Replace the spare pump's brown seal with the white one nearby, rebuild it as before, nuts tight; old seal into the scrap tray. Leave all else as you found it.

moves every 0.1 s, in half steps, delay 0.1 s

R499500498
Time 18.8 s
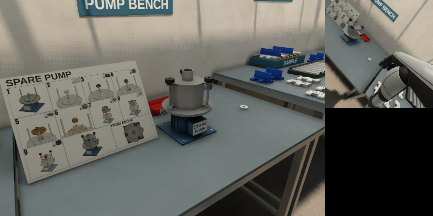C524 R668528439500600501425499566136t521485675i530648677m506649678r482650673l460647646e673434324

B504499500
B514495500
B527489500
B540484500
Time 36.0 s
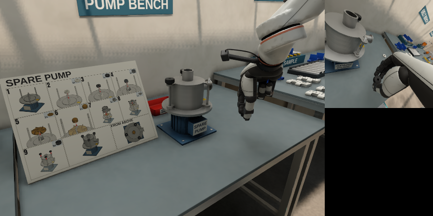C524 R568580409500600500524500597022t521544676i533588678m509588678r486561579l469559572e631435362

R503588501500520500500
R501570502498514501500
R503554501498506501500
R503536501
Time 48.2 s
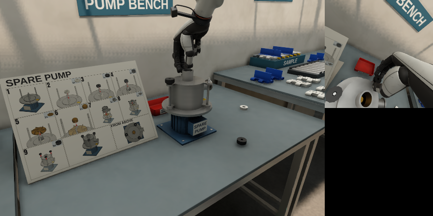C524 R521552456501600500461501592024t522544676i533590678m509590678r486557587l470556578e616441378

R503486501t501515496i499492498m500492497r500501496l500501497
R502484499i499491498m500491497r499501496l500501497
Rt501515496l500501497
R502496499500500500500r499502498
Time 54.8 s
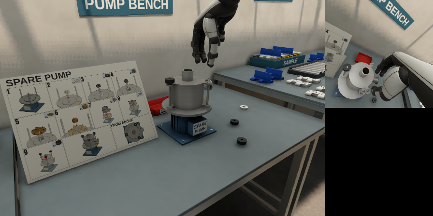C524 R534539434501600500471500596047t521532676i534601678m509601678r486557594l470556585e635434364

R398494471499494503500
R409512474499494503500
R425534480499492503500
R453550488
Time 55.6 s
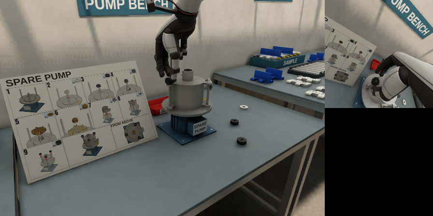C524 R505550425501600499464501593047t521532676i534601678m509601678r486557594l470556585e612441369

R504506500501500502500
hold
hold
R502498504
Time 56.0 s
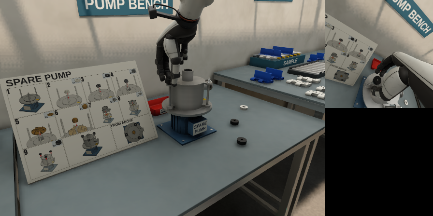C524 R506552426500600500464500593047t521532676i534601678m509601678r486557594l470556585e611442369

R496498515
R496498529
R507498537
R518496540
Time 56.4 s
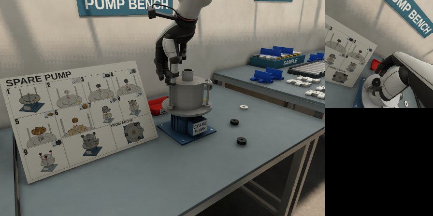C524 R505552428500600500464500593049t521530676i534601678m509601678r486557594l470556585e610442371

R513498547t499507500
R493498548t500513499
R471498537t503515499
R458498514t508515499
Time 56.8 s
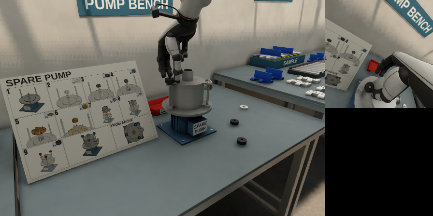C524 R506552437500600499464501593056t515524677i534601678m509601678r486557594l470556585e609443374

R459498489t507507500
R469496469t507502500
R492498457t503497501
R514496457t501495501
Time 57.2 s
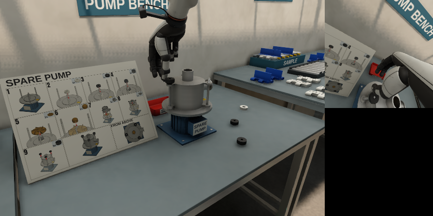C524 R498552437500600499464501593040t523540676i534601678m509601678r486557594l470556585e604446375

R533498468t498492501
R546500486t495489501
R548502512t491489501
R543502532t487493500
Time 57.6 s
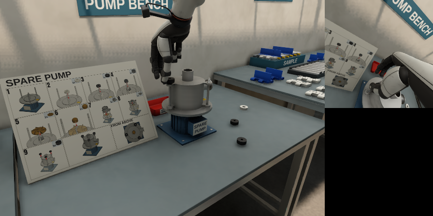C524 R502551429499600500464500593045t532535676i534601678m509601678r486557594l470556585e608443371

R522502547t486502499
R496498549t491509499
R471498535t497511499
R458498514t502512499
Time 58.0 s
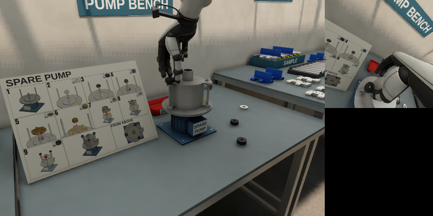C524 R506552437500600499464500593057t514523677i534601678m509601678r486557594l470556585e610443374

R457496490t507510500
R467498470t511505501
R488500454t511499501
R512500452t509493502
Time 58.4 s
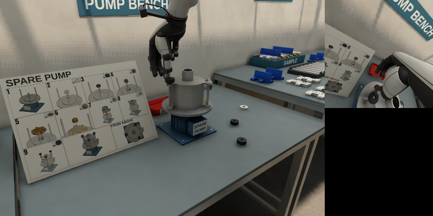C524 R498552437500600499464501593038t515541675i534601678m509601678r486557594l470556585e604446375

R534500465t505489502
R548500485t500486502
R550502511t495488501
R543502532t490491501
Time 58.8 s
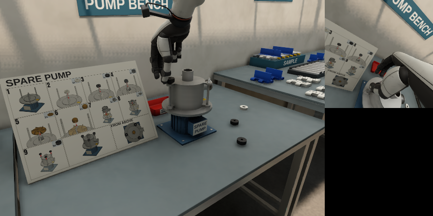C524 R502551429499600500464500593044t532535676i534601678m509601678r486557594l470556585e608443371

R522502547t489500500
R496498551t490508499
R471498537t495513499
R457498517t502515499
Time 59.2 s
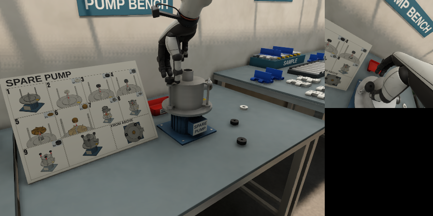C524 R507552437500600499464501593061t516519677i534601678m509601678r486557594l470556585e610443373

R455496491t508514500
R463498467t513508500
R486500454t512500501
R512500452t509494501
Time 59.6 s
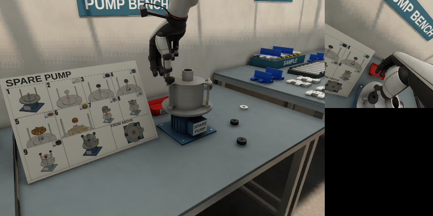C524 R498551437500600499464501593038t516541675i534601678m509601678r486557594l470556585e604446375

R535500467t504491502
R549500487t499489502
R548502512t495489502
R543502532t490492501
